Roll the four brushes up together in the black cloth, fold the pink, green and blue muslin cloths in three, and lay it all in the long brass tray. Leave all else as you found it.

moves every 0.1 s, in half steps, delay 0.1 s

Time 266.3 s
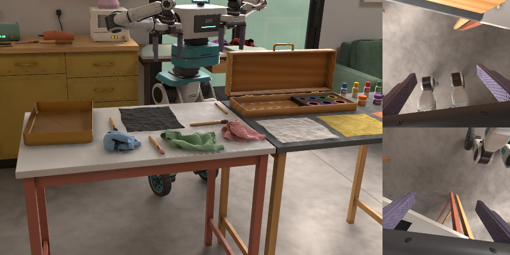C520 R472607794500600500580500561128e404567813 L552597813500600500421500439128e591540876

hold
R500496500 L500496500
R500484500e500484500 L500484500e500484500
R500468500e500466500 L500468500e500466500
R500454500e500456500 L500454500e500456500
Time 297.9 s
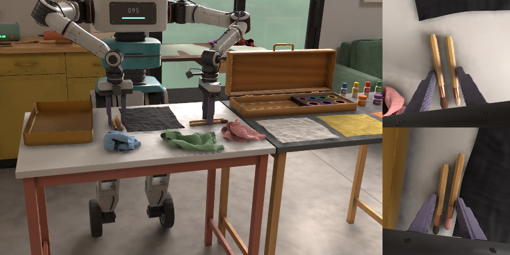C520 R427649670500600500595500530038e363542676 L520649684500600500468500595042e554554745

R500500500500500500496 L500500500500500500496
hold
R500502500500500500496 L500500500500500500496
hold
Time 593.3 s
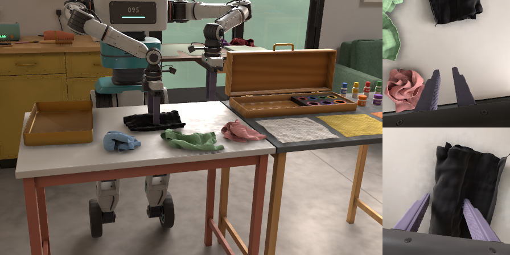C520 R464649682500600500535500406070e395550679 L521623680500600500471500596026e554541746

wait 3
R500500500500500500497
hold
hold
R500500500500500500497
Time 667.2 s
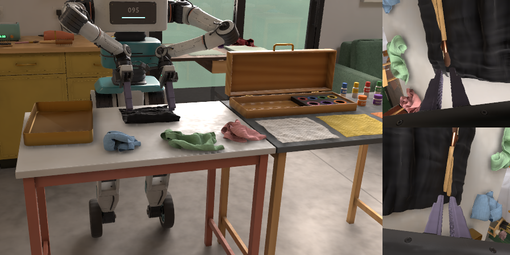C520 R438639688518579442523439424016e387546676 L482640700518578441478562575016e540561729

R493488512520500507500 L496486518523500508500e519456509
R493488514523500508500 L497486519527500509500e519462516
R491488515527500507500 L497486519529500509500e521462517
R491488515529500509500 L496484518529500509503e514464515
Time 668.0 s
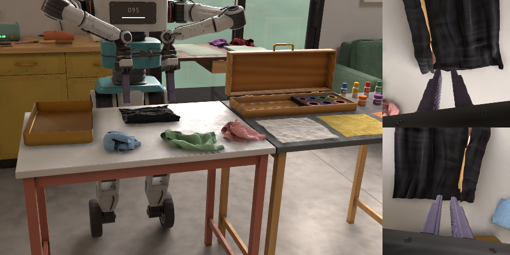C520 R435633695507597477528476407020e372535676 L480633709507597478472523593020e547546735

R499498502505500503500
L500500500502500499500
hold
hold
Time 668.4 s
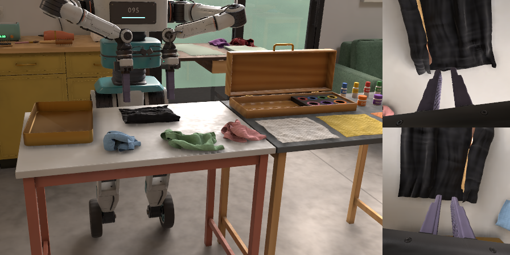C520 R435633695506598480528479406020e371534676 L480633709506598480472520594020e547545735

hold
R492510525506500500500 L492510525504500501500
R484518548511500503503 L481520546511500503503
R482522550514500505500 L478522551514500505500
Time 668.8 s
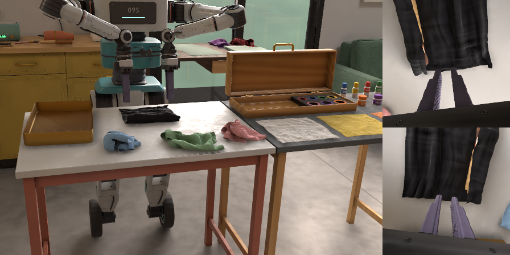C520 R433635700505599484529483406020e372536676 L478635714505599484472516595020e546547735

R486524547514500505504 L479524547514500505504
R486524541514500505500 L482524542514500505500
R487522537514500505500 L483524538514500505506
R490522532513500503500 L485522529513500503500
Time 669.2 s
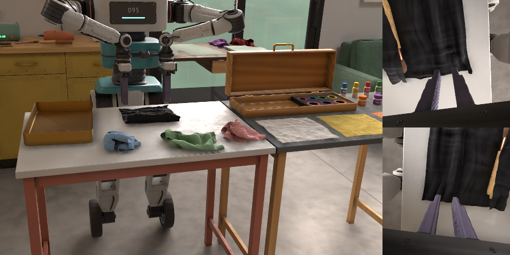C520 R430640710502600494529494404024e372541675 L474640723502600494472506596026e545552733

R493524527511500503500 L488524524511500503500
R493524520507500502503e506514498 L489524520507500502500
R494526518e508514498 L492526517
R495524514e510516499 L493524512
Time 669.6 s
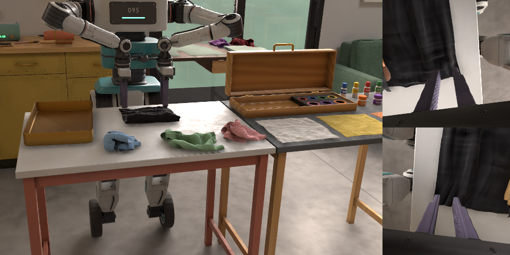C520 R428646715500600500529500404027e374545675 L472646728500600500472500596026e543556732

R499524511 L494522510
R499522504 L497522505
R500518500 L501520502
R500510500500500500497
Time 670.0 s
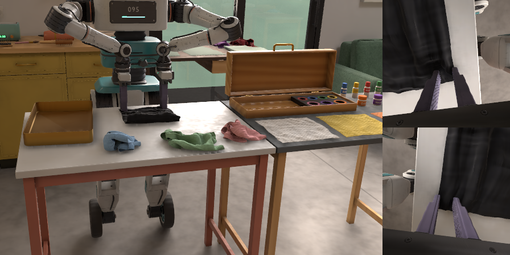C520 R428650716500600500529500404027e375549675 L471650729501600500472500596026e542559732

R500506500500500500509 L500504500
hold
hold
hold
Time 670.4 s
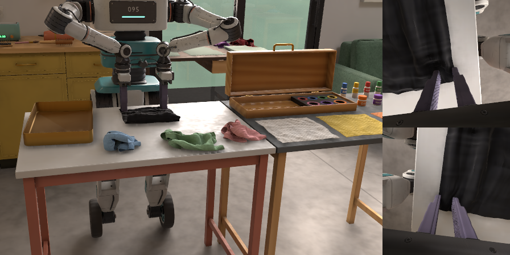C520 R428650716500600500529500404026e375549675 L471650729501600500472500596026e542559732

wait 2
R499504498500500500495 L499504498501500502495
R499504496500500500490 L501504496501500502490
R501504496
R500504494500500500490 L500504494498498501490
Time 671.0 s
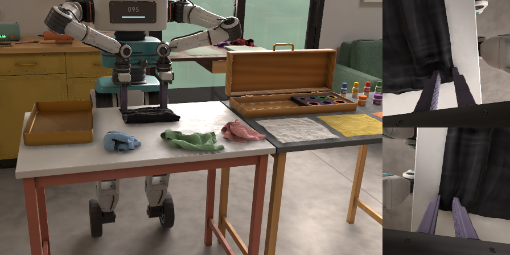C520 R428650716500600500529500404016e375549675 L471650729500600501472499596026e542559732

R500504494500500500497 L502504493
R500504494500500500494 L503504495500500500492
L503504495
R500504494500500500497 L503504495
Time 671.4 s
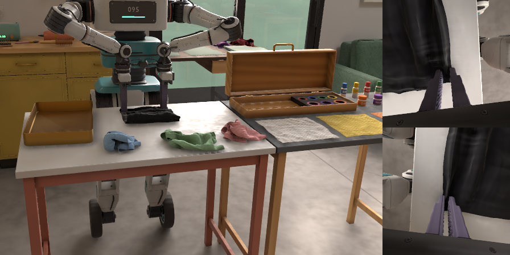C520 R428650715500600500529500404008e375548675 L471650729500600501471499596017e543559732

L502504493
R500506494 L502504493500500500495
R500506494
R500506494 L503504495
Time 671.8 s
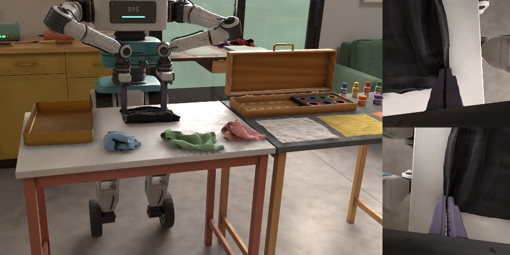C520 R428650715500600500530500404004e374548675 L471650728500600501471499596002e543559732

R500506494
hold
hold
hold
hold
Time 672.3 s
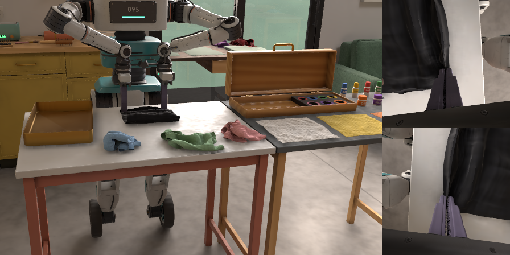C520 R429650714500600500530500404004e374548675 L471650727500600501471499596002e543559732

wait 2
R502492493 L504492493
R504480491 L506478490
R506470490 L507468488
R505464488 L507464488
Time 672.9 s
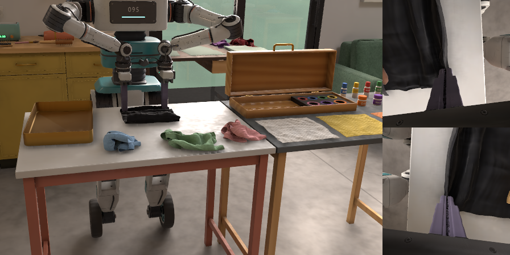C520 R429646713500600500529500404002e373546675 L473646726500600500471500596002e544556733

R506460482 L506460482e504468501
R506458478 L506458478e502464499
R509454473 L507454473
R510452468e489462505 L511454470
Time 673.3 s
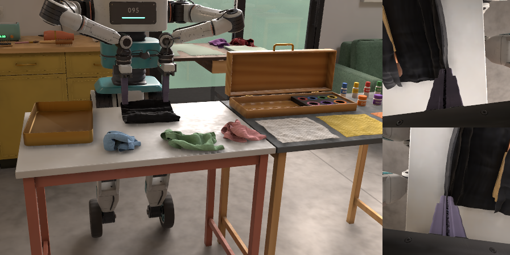C520 R431637708500600500529500404002e370539675 L474636721500600500471499596002e545548733

R512454466 L512456466
R511458464 L511458462
R511464462 L513462461
R512466460 L514466459
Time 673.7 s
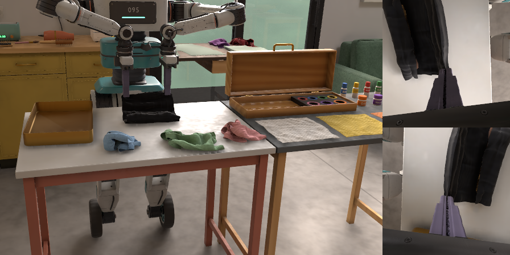C520 R433627700500600500529500404002e367533676 L476627713500600501471499596002e546543735

R515470457 L513470455
R514472453 L514472453
R516474450 L516474450
R514478453 L514478453
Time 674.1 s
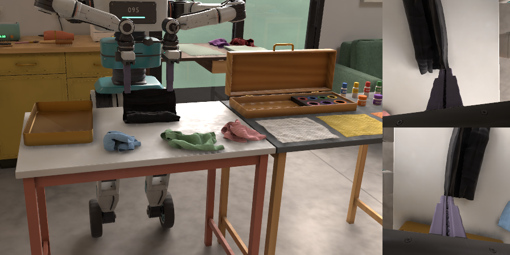C520 R437620688500600500529500404002e366531677 L480620701500600501471499596002e546540735

R509488471 L509488471
L502496491498500499500
R500500500 L500500500
hold
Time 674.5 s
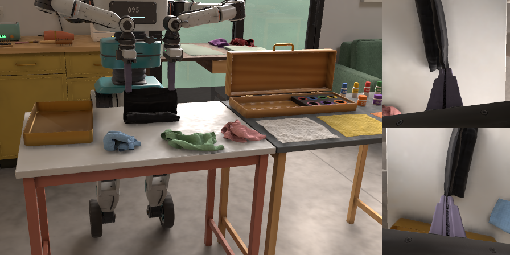C520 R438619686500600500529500404002e366531677 L481619699500600500471500596002e546539735

hold
hold
hold
L500502500
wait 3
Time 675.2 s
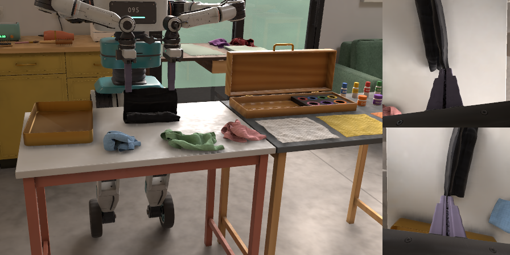C520 R438619686500600500529500404002e366531677 L481619699500600500471500596002e546539735

R505498486 L505498486
R509496471 L509496473
R511496464 L512496466
R513500463 L513500463e492496492
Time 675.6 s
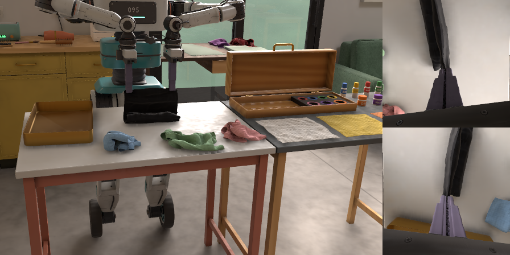C520 R439618680500600500529500404002e367531677 L483618693500600500471500596002e545539734

R514506461502500499500 L514506459502500501500e489498489
R513514457504500501500 L513514457505500503500
R511522458505500503500 L512522460507500502500
R511526464507500502500 L513528461506500500500
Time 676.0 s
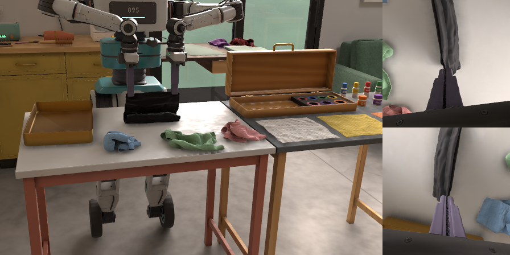C520 R442621672499600503529503404002e370535676 L485621685499600504471496596002e542541731

R511530470 L510530468504500501500
R508532475504500501500 L508530475504500501500
R506532478505500503500 L505532480504500501500
R506534482504500501500e520518499 L506536484504500501500
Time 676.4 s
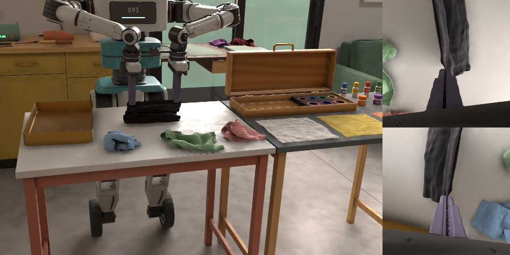C520 R444628666497600508529508405002e375541675 L487628679498600508471491595002e539546727

R505536486504500501500 L505536486505500503500
R504534491504500501500 L502534491505500503500
R501536496504500501500 L501534496504500501500
R499536498 L501536498
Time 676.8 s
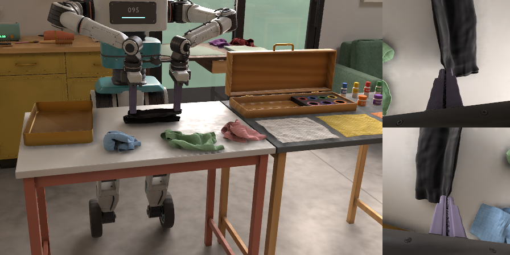C520 R444637664496599512529513405002e378545675 L488637677496599513472487595002e536550725

R499538498502500501500 L500538500502500501500
R502538499 L500538500502500501500
R502536499502500501500 L500536500502500501500e490512492
R500532500504500501500 L500532500502500501500e490510492
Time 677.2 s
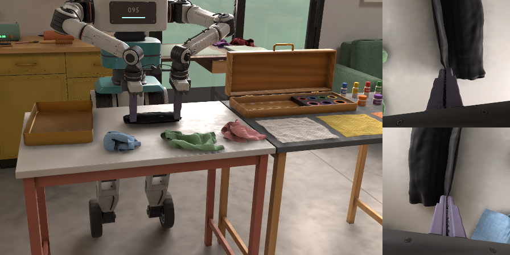C520 R445644664495599514529515405002e381551675 L488644677496599515472485595002e534555724

R500524500 L500522500502500501500e490514492
R500516500502500499500 L500516500504500501500
L500508500
hold
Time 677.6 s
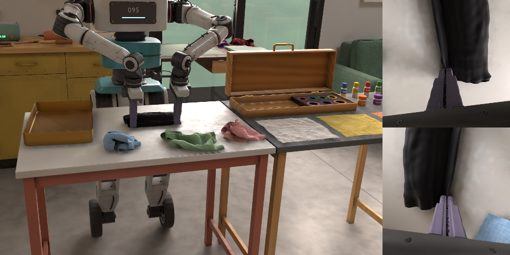C520 R445648664495599516529517406002e382554676 L488648677495598517472482594002e532557723

R500500500
hold
hold
R500500500502500501512 L500500500500500500512
hold
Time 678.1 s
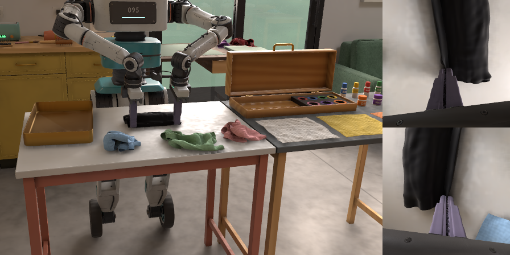C520 R445648664495599516529517406002e382554676 L488648677495598517472482594002e533557723

R500500500500500500500
hold
hold
hold
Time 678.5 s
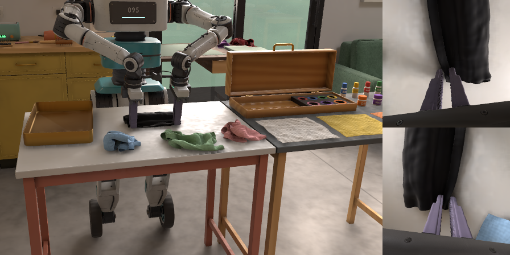C520 R445648664495599516529517406014e382554676 L488648677495598517472482594014e533557723

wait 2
L499500498
R501500496 L501500496
R504500491 L504500491
R505502486 L505502486
R506502484 L504502484
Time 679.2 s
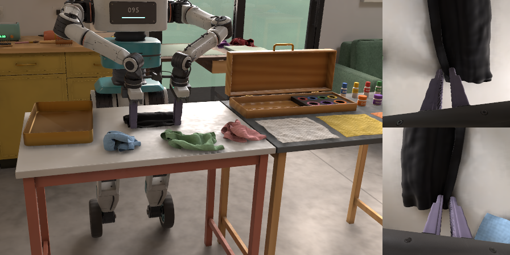C520 R445648662495598517529517406014e383554676 L488648675495598517472482594014e532557722

R506500484 L504500482
R506494484496500499505 L506494484498500499503
R506486482491500498500 L509486485491500496500
R504474484488500495510 L511476487486500495506
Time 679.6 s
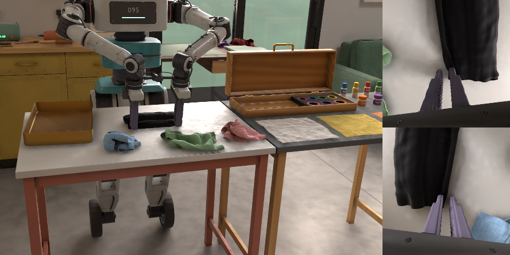C520 R446647659495599515529515406014e384554676 L489647672496599515472484595014e531557722

R503466489486500495500 L514468490487500497500
R503464495489500497507 L518464497489500497500
R502468501493500498500 L524464504
R503468510496500499506 L531466508498500499500
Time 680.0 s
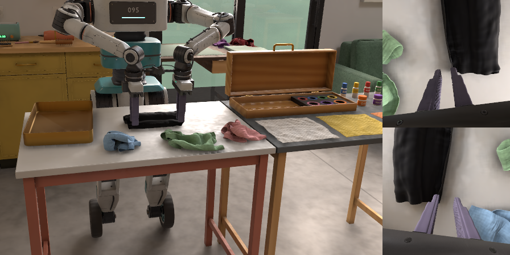C520 R447639657499600505529506405031e380548675 L494639670498600506472494596020e537552725

R504468515496500499500 L541466514498500499500e532474527
R507470519496500499507 L550464518498500499503e538472533
R508472523496500499500 L555464519498500501500e537476540
R509478527498500499506 L555466521498500501504
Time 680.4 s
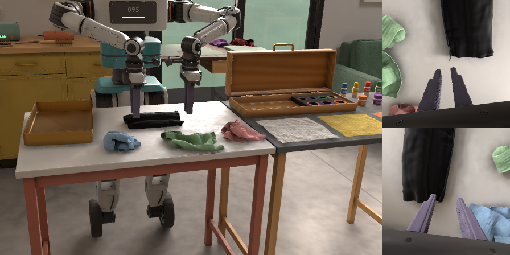C520 R448633660499600502529502404044e379543675 L502632673499600504472496596021e544546733

R509484527498500499500 L555466521498500499500
R511492526498500499505 L552470517
R514498527 L546476517498500499500
R514500527500500500506 L537482513
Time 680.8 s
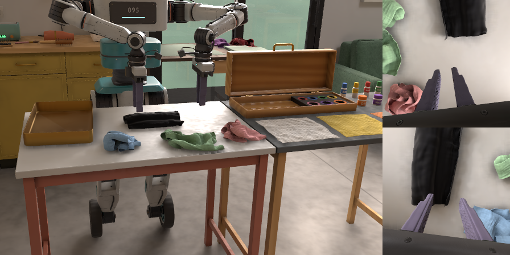C520 R450630666500600500529500404055e379540676 L514625677499600502472498596024e551544741

R516500531 L525486508498500499503
R519502532500500500505e519494503 L514492505
R520504536e524492504
R523506539500500500505
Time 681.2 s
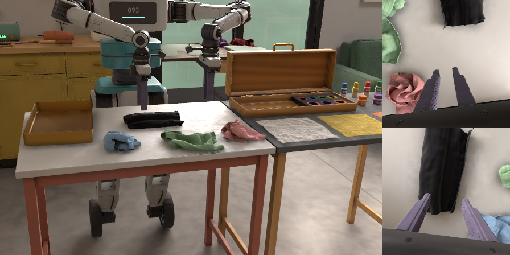C520 R455631674500600500529500404066e383539676 L519623679500600500471500596027e553543745

R525508541 L500502500
R526510543500500500505
R528510544
R522508536
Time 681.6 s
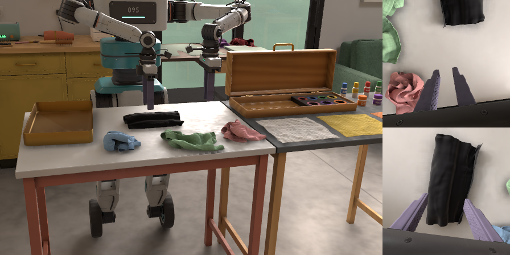C520 R460633682500600499529499404076e390540677 L519623679500600500471500596027e553543744

R510504516
hold
hold
hold
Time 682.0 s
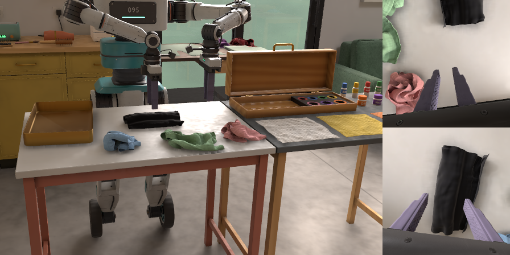C520 R462633685500600499529499404076e392540678 L519623679500600500471500596027e553543744

hold
R499516498500500500503 L484512517501498510510
R499530498500500500506 L467522532499498519520
R502532499 L462526535499498521500
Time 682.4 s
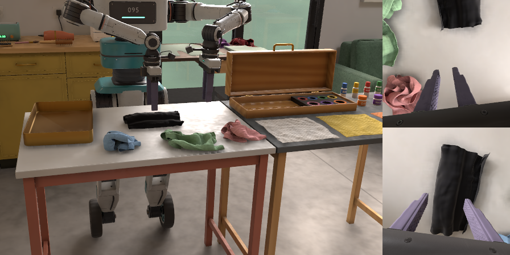C520 R462637685500600499529499404082e392542678 L515626682493600500471498596027e555545747

R502530499 L464524534499498521531
R499526498 L467522532500498523500
R500524500 L470520529500498523510
R500522500 L473518524500498523500e511512526
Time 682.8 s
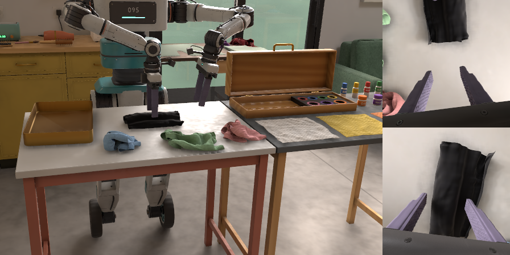C520 R462643685500600499529499404082e393546678 L508630689477597500470493595068e559549754

R500522500 L477516521500498523511
R500520500 L480514520502498522500
R500518500 L482512517502500522511
R500516500 L485510514499498521500
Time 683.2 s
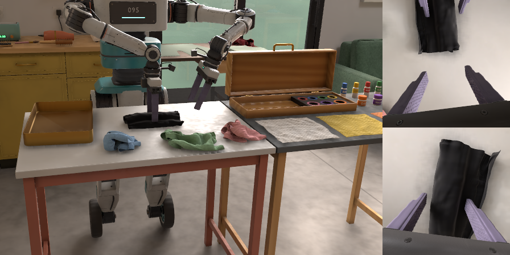C520 R462647685500600499529499404082e394549678 L503634694461592500471487595090e561552760

R500514500 L489508511499498521510
R500510500 L493504506500498523500
L497502503499498521500
R500502500 L499502502499498513500
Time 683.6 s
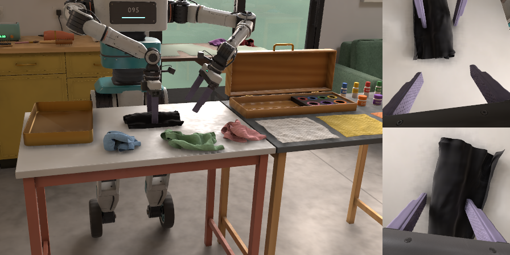C520 R462649685500600499529499404082e394550678 L502635695446584499471483594100e562556764

hold
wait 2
R500500500500500500497
hold
hold
